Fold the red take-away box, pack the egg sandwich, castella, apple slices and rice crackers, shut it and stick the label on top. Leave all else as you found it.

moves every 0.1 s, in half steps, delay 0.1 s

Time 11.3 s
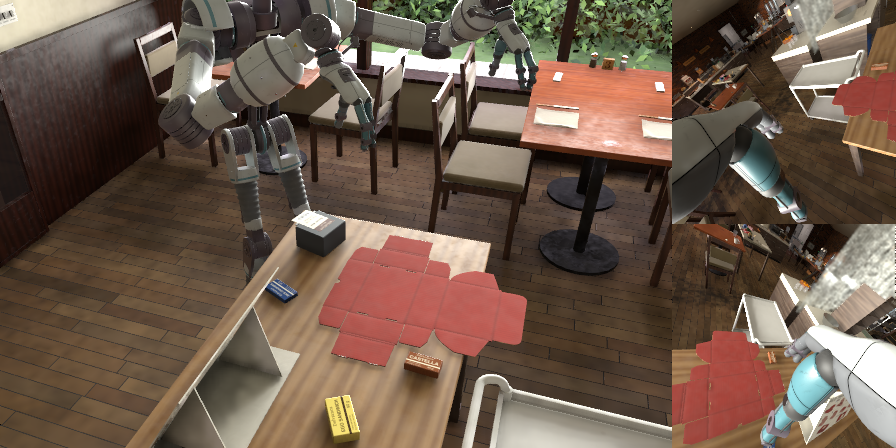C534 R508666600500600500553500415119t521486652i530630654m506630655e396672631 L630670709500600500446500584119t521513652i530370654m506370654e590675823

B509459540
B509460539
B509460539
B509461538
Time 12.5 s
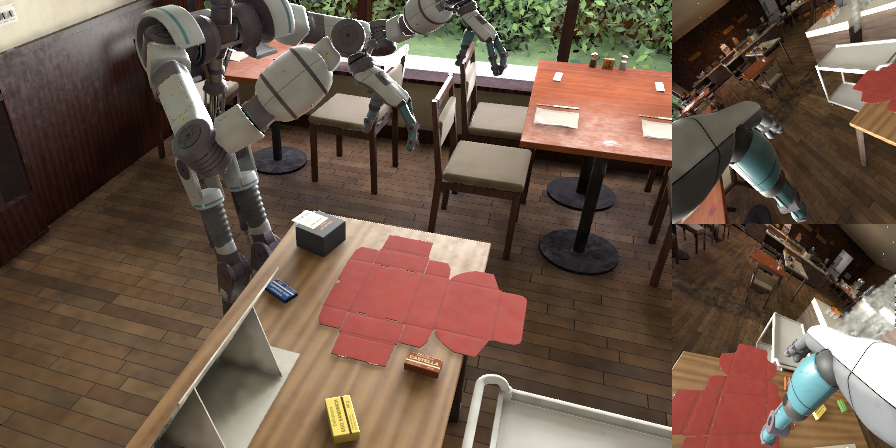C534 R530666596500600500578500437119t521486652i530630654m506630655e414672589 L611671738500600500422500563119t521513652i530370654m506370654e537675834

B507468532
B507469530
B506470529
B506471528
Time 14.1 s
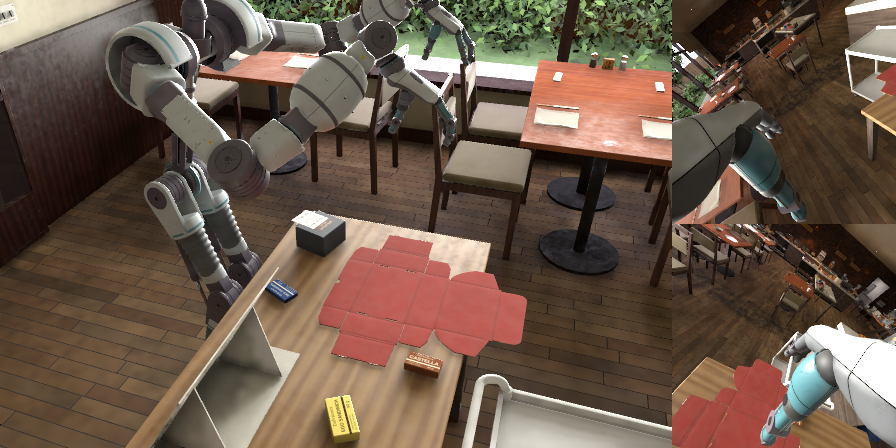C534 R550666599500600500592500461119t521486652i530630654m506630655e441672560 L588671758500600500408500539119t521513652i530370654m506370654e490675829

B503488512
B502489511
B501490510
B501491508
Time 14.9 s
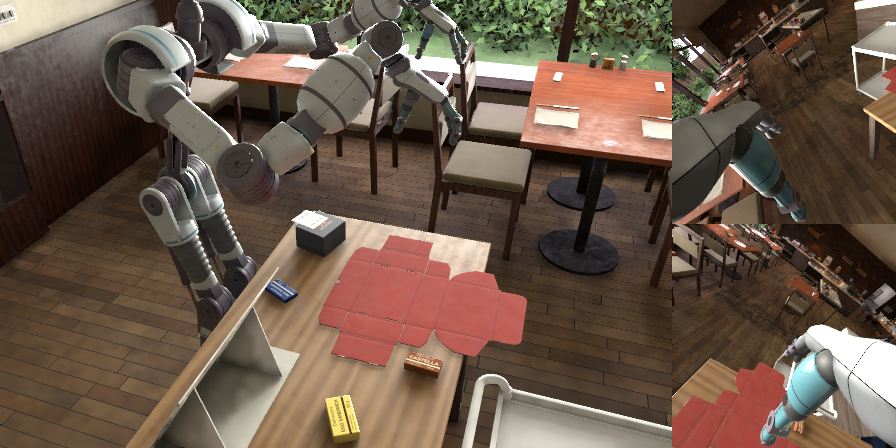C534 R553666600500600500594500466119t521486652i530630654m506630655e447672555 L583670761500600500406500534119t521513652i530370654m506370654e481675827

hold
hold
hold
Lm500501500
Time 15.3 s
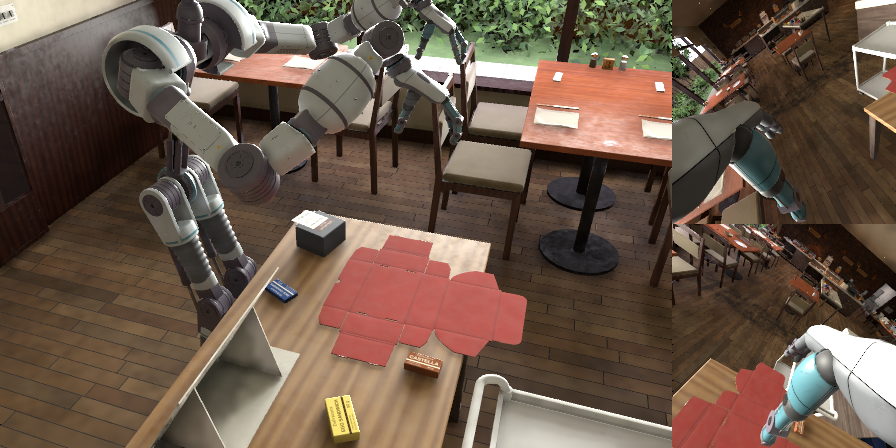C534 R554666600500600500594500466119t521486652i530630654m506630655e447672555 L583671761500600500406500534119t521513652i530370654m506370654e480675827

Li497500500m500518500
Li494500500m500549485
Li493500499m502565457
Lm503551444
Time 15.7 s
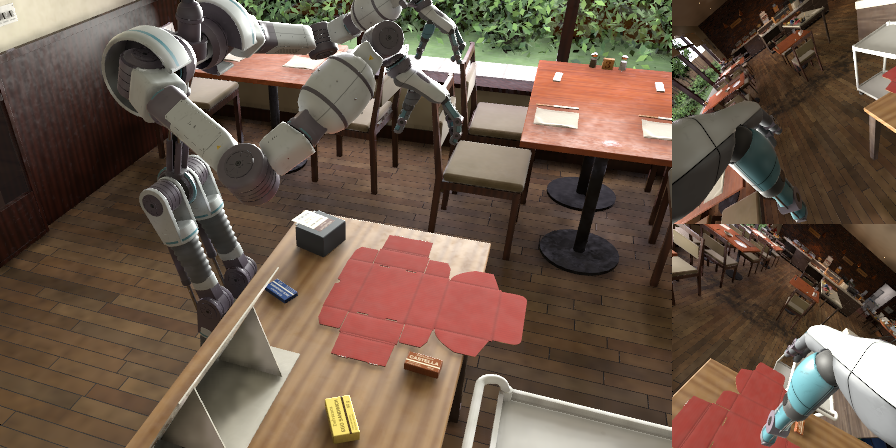C534 R554666600500600500594500466119t521486652i530630654m506630655e447672555 L583671761500600500406500534103t521514652i525371653m506409645e480675827

Lm503523458
Li499500500
Lm500501494
hold
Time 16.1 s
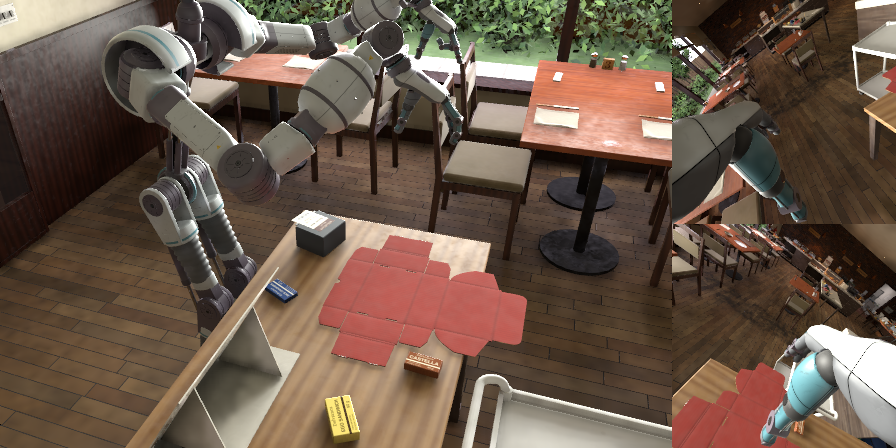C534 R554666600500600500594500466119t521486652i530630654m506630655e447672555 L583671761500600500406500534086t521514652i522370653m509446594e480675827

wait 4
Ri498500500m500488500
Ri495500500m500458491
Ri493500499m501434464
Ri494500499m503443446
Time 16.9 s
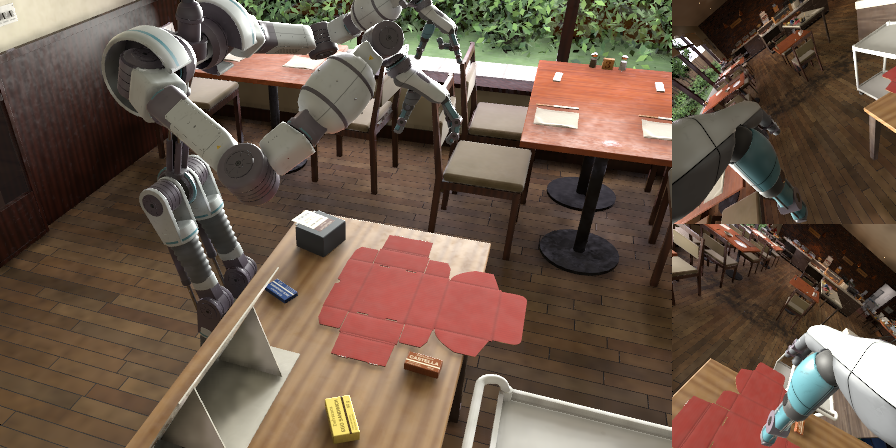C534 R554666600500600500594500466114t521486652i528629654m506611653e447672555 L583671761500600500406500534086t521514652i522371653m509446593e480675826

Rm501472457
Rm501493476
Rm501499490
Rm500499495
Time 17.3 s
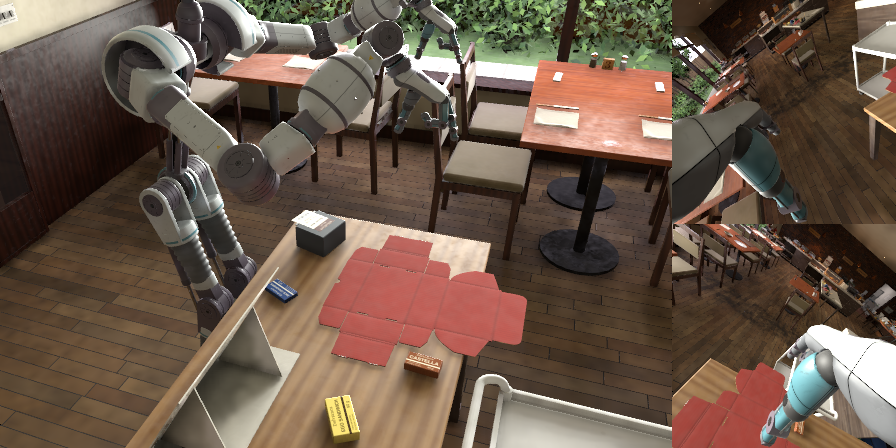C534 R554666600500600500594500466086t521486652i522629653m508555598e447672555 L583671761500600500406500534086t521514652i522371653m509446593e480675826

hold
hold
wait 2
R498514485503502498500t500502501i500491502 L478506462499500498500t500498501i500508502
R494528468507504496500t500505501i500489502 L456514422t500495501i500512502
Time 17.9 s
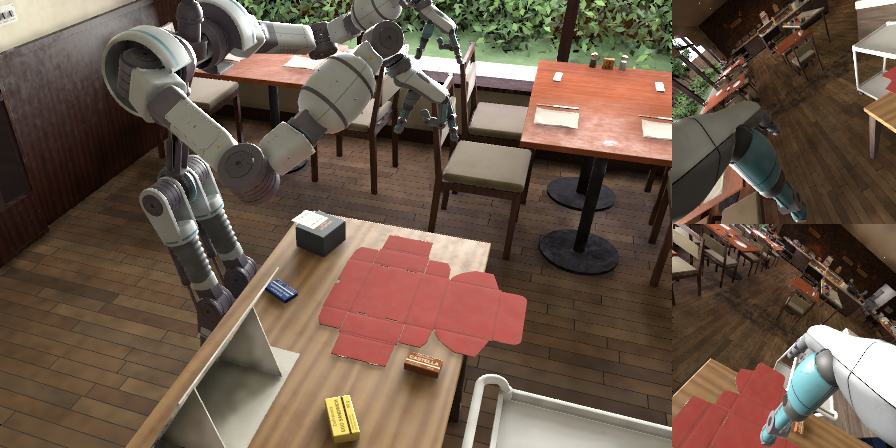C534 R554666600500600500594500466085t521486652i522629653m508554593e447672555 L583671761500600500406500534086t521514652i522371653m509446593e480675826

R491538456511504495500t500508501 L445518397501500497500t500492501i500513501
R493534455511504495500 L445514397500500496500t500490501i500511500
R494534457510504494500 L446514399t500489501i500510500
R494536464510504494500 L447518404498500497500i500510499
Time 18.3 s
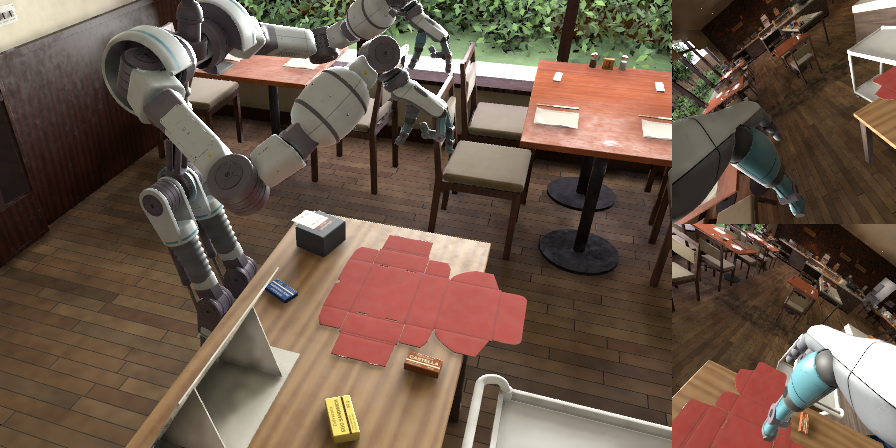C534 R552672593503600506593499463073t521493653i522619655m508554593e440677551 L574673743503600500406503534070t522507653i522387655m509446593e482680823

R493538466508504495500 L448516405i500510493
R494538468508504495500t500501499 L447516404498500497500t500498498i501510487
R496540467508504495500t500501500i500497500 L446516402t499494499i502509484
R495546470510504496500t500506501i500493501m500500497 L445518400499500498500t499491500i501504492
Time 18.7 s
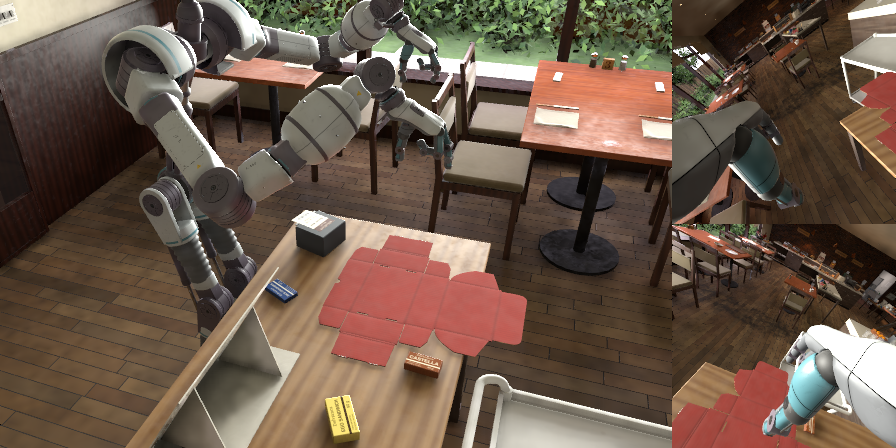C534 R551680586508599512592498461071t522495653i522618655m508554593e432684548 L563677723505600499406506533054t522498654i522402647m509446593e486686816

R496546474508502497500t500502500i500501500m501500500 L448516401499500498500t500492498i501504494
R498548478505502497500m500500501 L449516402498500497500t501490492i501503497
R498548482505502497500e467522492 L447516404t503489484
R498550485505504497500e467522492 L447518404498502497500t502489482
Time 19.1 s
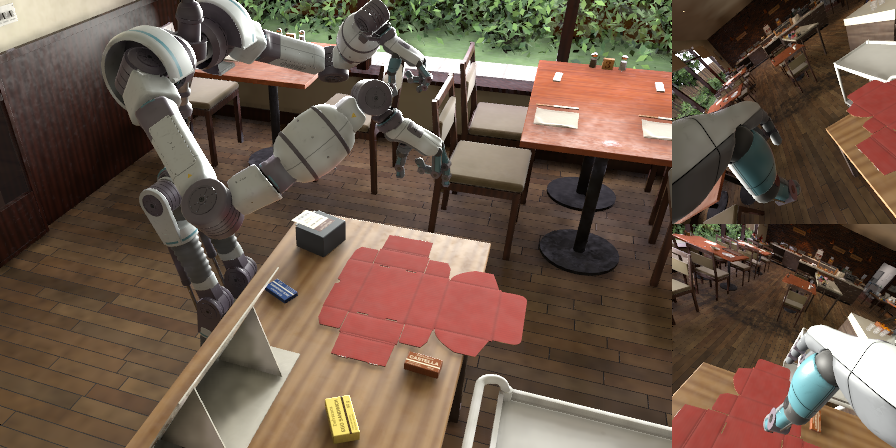C534 R551689581510598517591498459067t522499653i522617655m509554593e426690546 L552680702508600498406508533039t522486651i524409636m509446593e493692803

R495548484505504497500 L446514402t500493495i500503499
R496552486505502497500 L446518402499500498500t499494503i501509497m500500497
R498550489 L448516401498500497500t500501498i500499500m499500500e537504423
R498550489503502498500 L447516401500500496500t501501498i500499501m500500501e538488432
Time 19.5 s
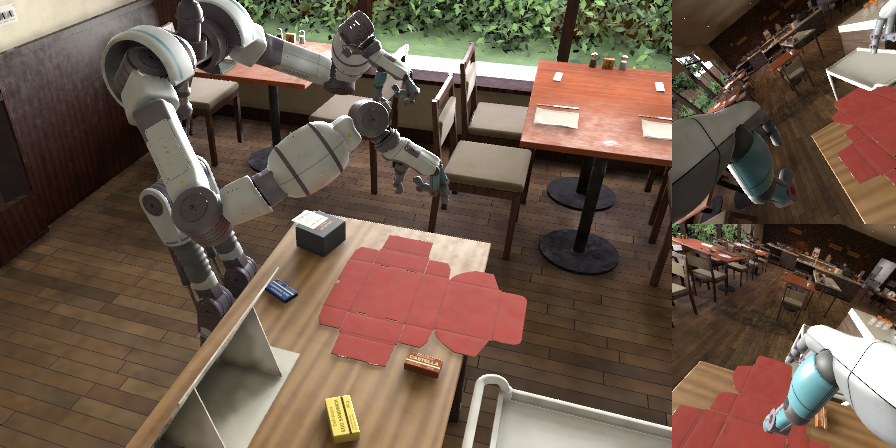C534 R550699578512597520590498457068t522498653i522618655m508554593e419694545 L541684682510599496406510533025t523474639i525413634m509446592e500698787

R497552492503502498500 L447516404500500496500t501501494i499495501e533490425
R499548491503502498500 L447518403e532484426
R497552492503502498500 L448530405499500498500i500498500e526494425
R499552494 L452538408498500497500e517512421
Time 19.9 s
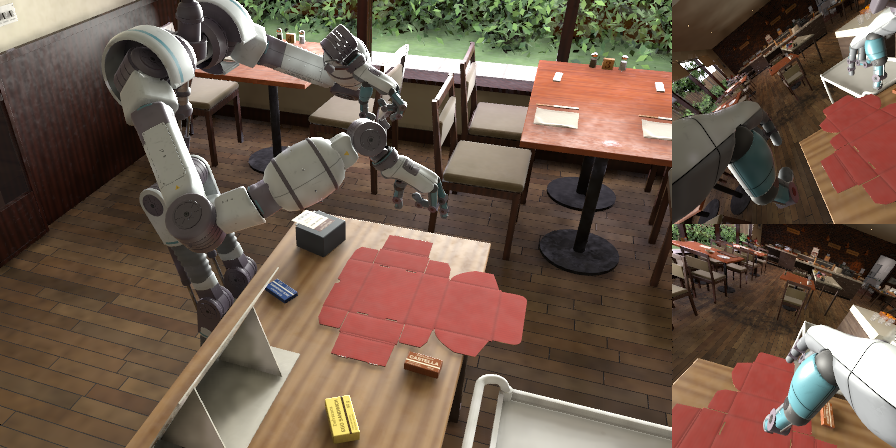C534 R550710576514596523590498456068t522498653i522618655m508554593e415699545 L530687662512599496406513533027t524475634i525410635m508446593e507695771

R500554496503500498500 L452550412e502532421
R500550496 L454556415498500497500e496536425
R500548496503502498500 L457566423497502495500e487540437
R498552497 L458578429e482546448
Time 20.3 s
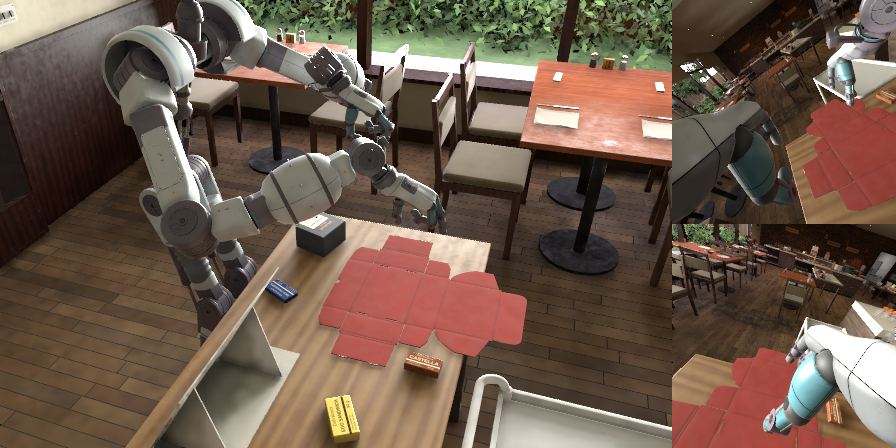C534 R550720575515596524590498456068t522498653i522618655m508554593e411703546 L520697643515599495407515532027t524475633i525409635m509446593e509699755

R498550497 L465586437498500497500e476546458
R500548496501500497500 L470588444497500495500e473544468
R500552496502502496500 L471598450e470546479
R498556497503502498500 L473602453498500497500e469546481
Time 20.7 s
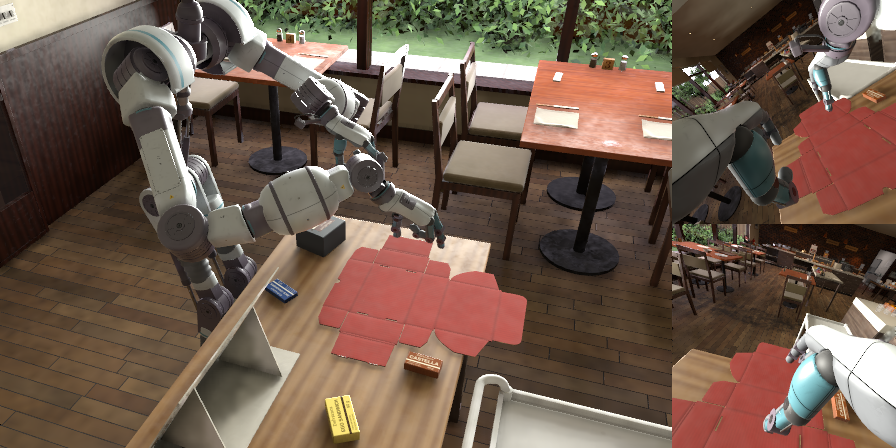C534 R550730574516595525589497455068t522498653i522618655m508554593e408707547 L513714629518598494407519533027t524475633i525409635m509446593e504708745

R500548496 L477600455498500497500e463550483
R499550494502500499500 L477598455497500495500e452558480
R500552496503502498500 L475602457e454558479
R500552496 L474602455498500497500e460548478
